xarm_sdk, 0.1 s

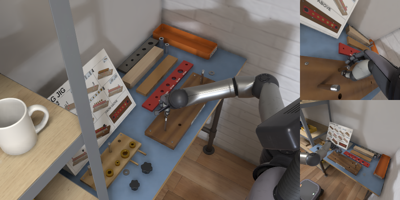R 500 -399 70, 0 0 -100, 65 -76 0, 21, tips 13 22 104, 20 55 105, 5 56 105, -8 35 50. Base. Camera 207 437 1113, 27 -62 -74, -92 -40 0
arm.set_servo_cartesian([499.8, -399.0, 70.1, -180.0, 0.0, 40.8])
arm.set_gripper_position(222)
arm.move_thumb(12.8, 22.2, 104.4)
arm.move_index(20.4, 55.5, 105.3)
arm.move_middle(5.4, 56.3, 105.3)
arm.move_ring(-8.2, 34.9, 50.3)
base.move(0.0, 0.0, 0.0)

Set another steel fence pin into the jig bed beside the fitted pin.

arm.set_servo_cartesian([518.2, -364.6, 108.3, -179.9, 0.0, 40.8])
arm.set_gripper_position(256)
arm.move_thumb(12.9, 20.1, 104.3)
arm.move_index(20.4, 57.5, 105.3)
arm.move_middle(5.4, 58.0, 105.3)
arm.move_ring(-8.2, 34.5, 53.7)
base.move(0.0, -0.1, 0.0)
